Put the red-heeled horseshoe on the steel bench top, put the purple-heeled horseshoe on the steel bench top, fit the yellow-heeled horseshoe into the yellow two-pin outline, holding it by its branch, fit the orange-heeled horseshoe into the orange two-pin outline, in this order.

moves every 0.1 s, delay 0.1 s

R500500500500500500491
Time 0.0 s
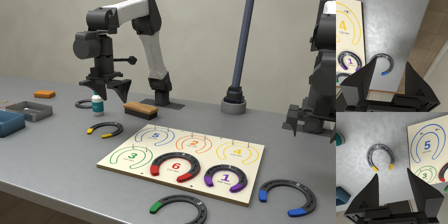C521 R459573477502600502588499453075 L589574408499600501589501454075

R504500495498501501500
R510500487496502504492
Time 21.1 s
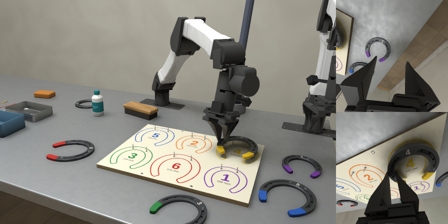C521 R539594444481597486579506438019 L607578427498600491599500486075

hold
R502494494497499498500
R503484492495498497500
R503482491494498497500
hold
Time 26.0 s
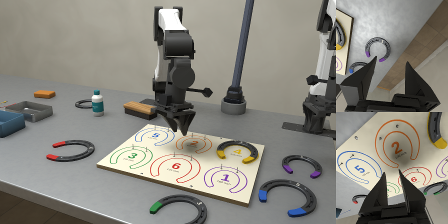C521 R504589449488599496568505427035 L607578427498600491599500486075

R444492519504510495500
R446494521504510495503
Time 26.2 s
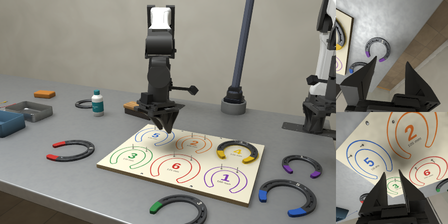C521 R492588452491600499563505423035 L607578427498600491599500486075

R447498521504511494500
R447500520504511494500
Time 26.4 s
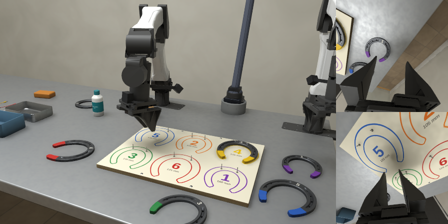C521 R482588455494600502557506418038 L607578427498600491599500486075

R448500523504511494500
R450500526504511494500
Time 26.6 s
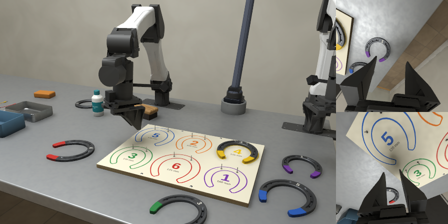C521 R471588459497600504550505414038 L607578427498600491599500486075

R452501528504512493500
R452503531503512493500
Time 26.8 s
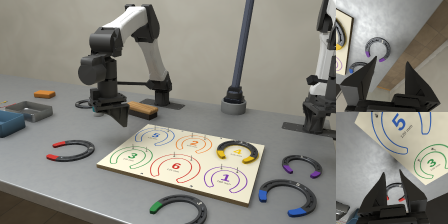C521 R462587464501600507543506410038 L607578427498600491599500486075

R453502534503512494500
R455501537503512494500
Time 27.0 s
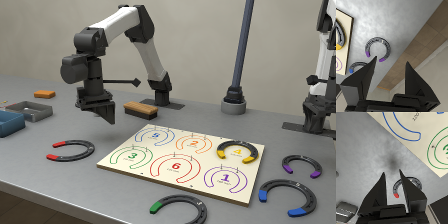C521 R452588470505600508535505407038 L607578427498600491599500486075

R460504543503513492500
R464506547503514492500
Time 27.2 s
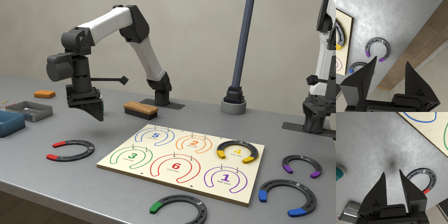C521 R444588478509599509527506404038 L607578427498600491599500486075

R467502548502514493500
R471498548501513494500
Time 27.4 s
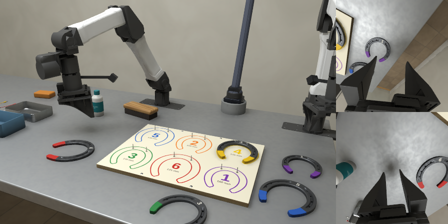C521 R436587486512599508517506402038 L607578427498600491599500486075

R475498550501514494500
R477500551500514494500
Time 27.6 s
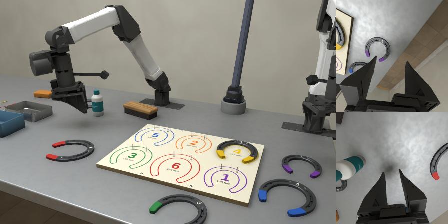C521 R429587495515599507508506401038 L607578427498600491599500486075

R481501555500515494500
R484502556500515495503
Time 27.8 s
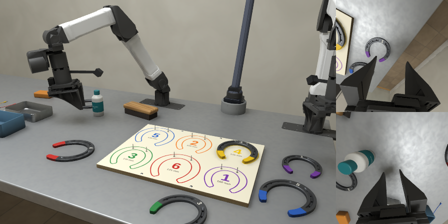C521 R424587505517598505498505400038 L607578427498600491599500486075

R485502556500516496500
R485502554499516497500
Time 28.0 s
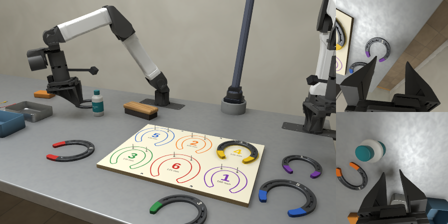C521 R421588516520598503487506401041 L607578427498600491599500486075

R489507548498514496500
R495513541499512494500
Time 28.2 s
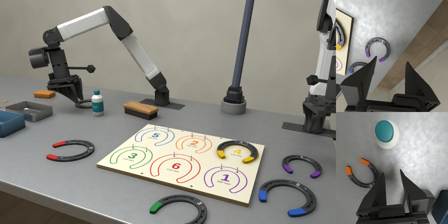C521 R417588526520598501476505403041 L607578427498600491599500486075

R499516529499508494500
R501514519499505495500
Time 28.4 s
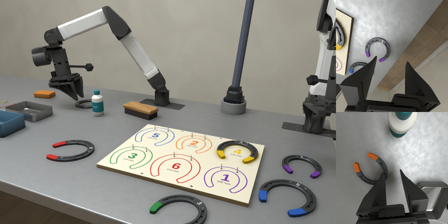C521 R416590533523597498469506405041 L607578427498600491599500486075

R502510510
hold
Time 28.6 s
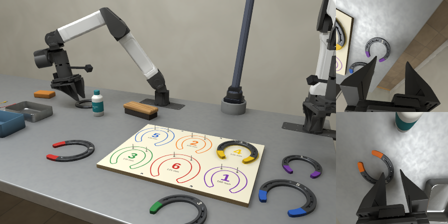C521 R416591537524597498466506406041 L607578427498600491599500486075

hold
hold
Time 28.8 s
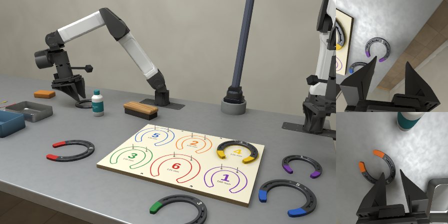C521 R416591537525597498466506406041 L607578427498600491599500486075

R502515498500498498500
R502523496500497498500
R502527498
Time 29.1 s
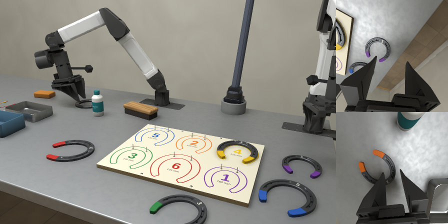C521 R416594537525597498467507406041 L607578427498600491599500486075

R501524498
R501518498499498499500
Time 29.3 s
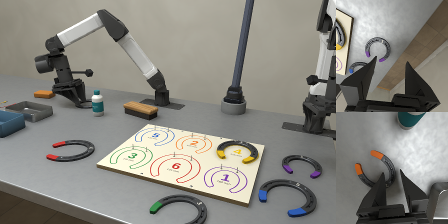C521 R416598537526597498467507406041 L607578427498600491599500486075

R502512499
hold
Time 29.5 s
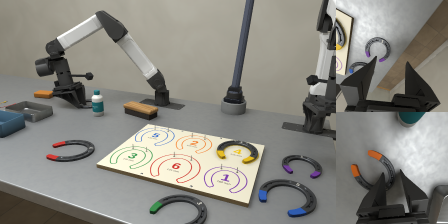C521 R416600537525597498468506406041 L607578427498600491599500486075

R503507498
R503507498500499498460
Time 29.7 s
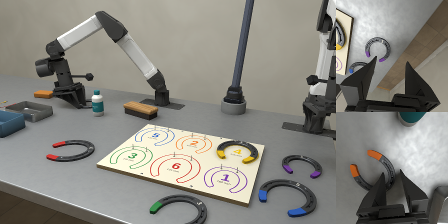C521 R416600537525597498468506405041 L607578427498600491599500486075

hold
hold
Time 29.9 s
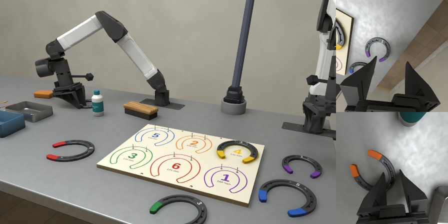C521 R416600537526597499468507406018 L607578427498600491599500486075

hold
hold
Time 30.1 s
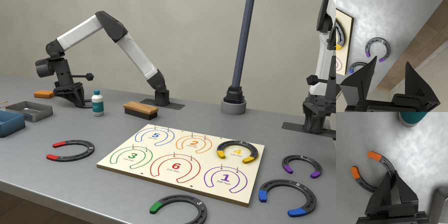C521 R417600537526597498468507406017 L607578427498600491599500486075

hold
R501500498499499500500
R501485498499499501500
R502474498
R501465498
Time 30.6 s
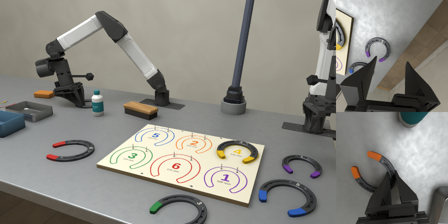C521 R417598537527596499468508406017 L607578427498600491599500486075

R499465498
R499471499
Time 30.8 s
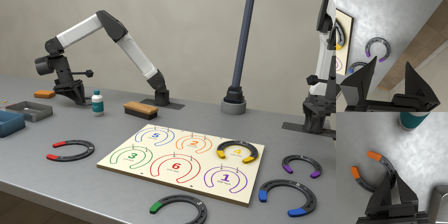C521 R417594537527596499468508406017 L607578427498600491599500486075

hold
hold
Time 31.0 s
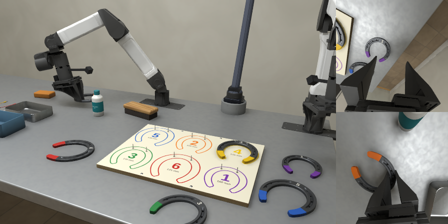C521 R416592537526597498468507405017 L607578427498600491599500486075

hold
R503488497500497499500
R503489494501493499500
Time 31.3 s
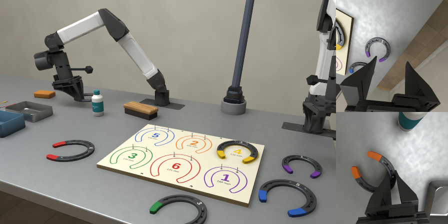C521 R417592537526597499468507405017 L607578427498600491599500486075

R498489480500484503500
R494490465499475508500
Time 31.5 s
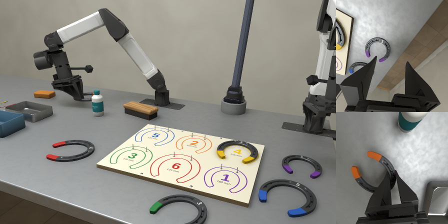C521 R416591535525597500473507404017 L607578427498600491599500486075

R492486452497469513500
R493483448497466515500
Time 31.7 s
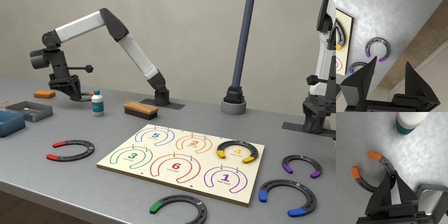C521 R415591527519598503491505401017 L607578427498600491599500486075

R497483448498463513500
R501486449500462508500
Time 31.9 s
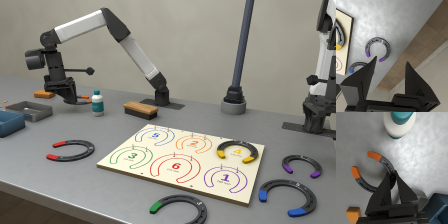C521 R414590517512599505514503401017 L607578427498600491599500486075

R502486448501462506500
R502490447502461506500
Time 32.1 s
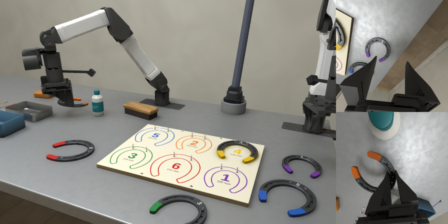C521 R414589507507600507538504408017 L607578427498600491599500486075

R507495449503461505500
R512498452504461504500
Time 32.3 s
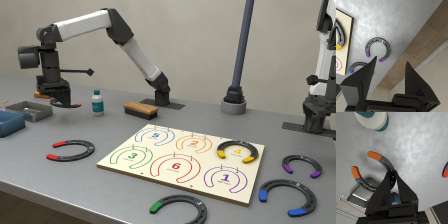C521 R415587496500600507561506421017 L607578427498600491599500486075

R516497455505462503500
R518493457505462504500
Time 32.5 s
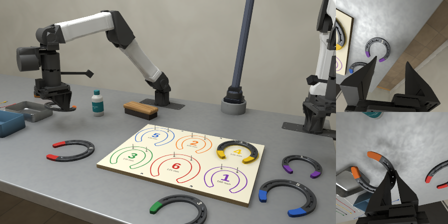C521 R417588487497600509579508439017 L607578427498600491599500486075

R520488459503461507500
R521485461501461508500
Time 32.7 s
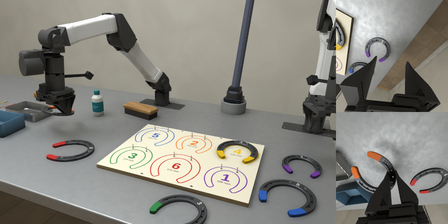C521 R421587478493599510591510461017 L607578427498600491599500486075

R525487466503462507500
R529487471504462507500
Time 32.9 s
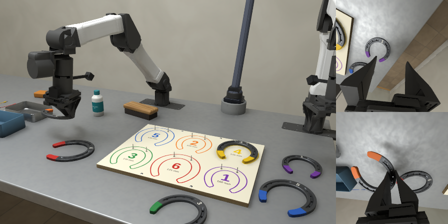C521 R426587470488599508598513486017 L607578427498600491599500486075

R532484472503461507500
R533481474502461507500
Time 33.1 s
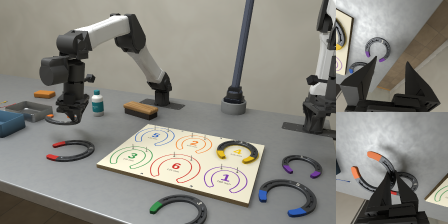C521 R433588465485598510598514512017 L607578427498600491599500486075

R535481476501462507500
R538483481502462506500
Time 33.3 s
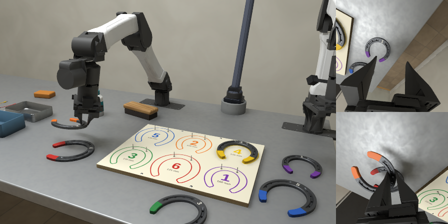C521 R440587460481598507592515537017 L607578427498600491599500486075

R542485485504462505500
R543486488505462504500
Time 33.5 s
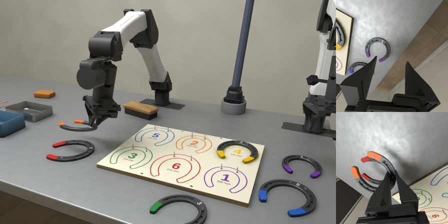C521 R449586457479598505579514559017 L607578427498600491599500486075

R545487492505462503500
R547487494504462503500
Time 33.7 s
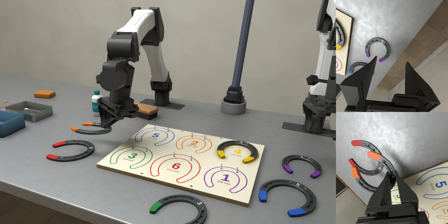C521 R458587455479598505562509578017 L607578427498600491599500486075

R550487495503463502500
R551488495502463500500
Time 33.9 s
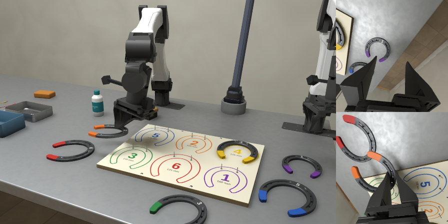C521 R468587455478598505540504592017 L607578427498600491599500486075

R552489497502462500500
R554490499500461500500
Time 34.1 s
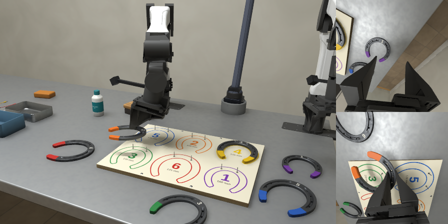C521 R478587455479598504516500599017 L607578427498600491599500486075

R556492500498462500500
R556493500497462500500
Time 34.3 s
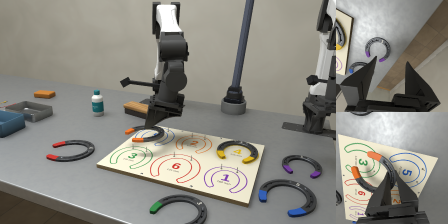C521 R489587455479598501490497599017 L607578427498600491599500486075

R556494501496462500500
R553496501496465499500
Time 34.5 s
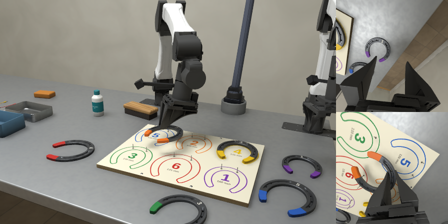C521 R500588456480598497465496594017 L607578427498600491599500486075

R537503501497476499500
R520509498498487500500
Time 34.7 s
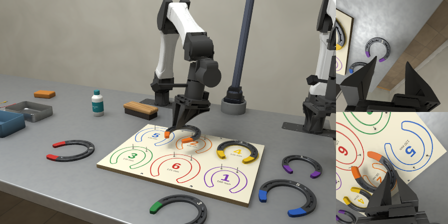C521 R510590458482598493445496583017 L607578427498600491599500486075

R508506496
R503502494
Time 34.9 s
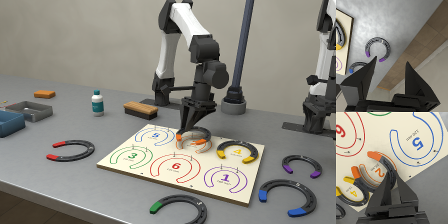C521 R512592459482598493440495580017 L607578427498600491599500486075

R501500493
hold
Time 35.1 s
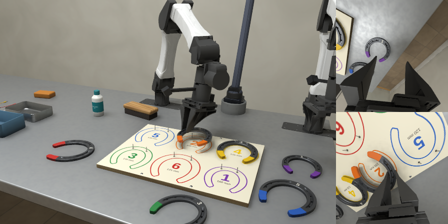C521 R513593458483598493440495580017 L607578427498600491599500486075

hold
R500495495
R499493496497500501500
R499493497
hold
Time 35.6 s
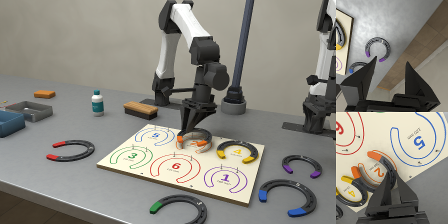C521 R513593459482598493440495579017 L607578427498600491599500486075

hold
R499498496498500501500
R499503496499500502500
R500506496500500502500
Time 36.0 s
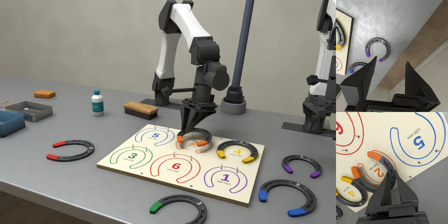C521 R513593459482598494440494579017 L607578427498600491599500486075

R499506496501500502500
R499503496
